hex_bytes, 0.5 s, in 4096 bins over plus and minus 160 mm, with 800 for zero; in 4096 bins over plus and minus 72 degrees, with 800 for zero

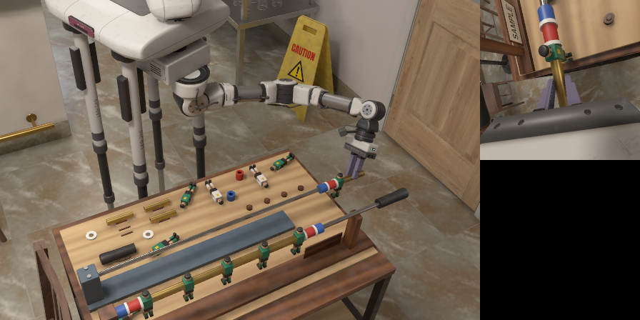R 429 1242 1294, -22 85 -47, -45 34 83, 20. Base. Camera 1371, 3 68 74, 100 -4 0

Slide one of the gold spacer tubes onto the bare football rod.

A178049027FF8027F9AE3800800800
